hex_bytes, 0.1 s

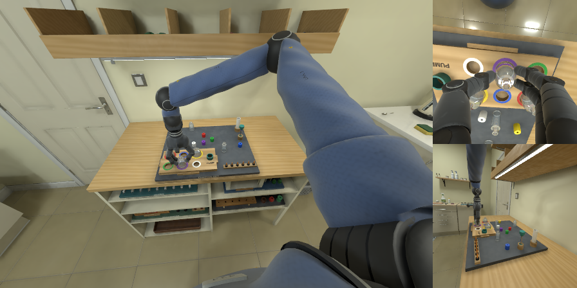R -192 591 537, -1 100 0, -99 -1 -13, 36, tips 0 -30 176, 15 28 178, -15 28 178. Base. Head -20 41. Camera 674, 0 66 75, 100 0 0

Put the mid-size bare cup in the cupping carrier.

80580381A800800800DC4800800800800800800800800800800800800800800
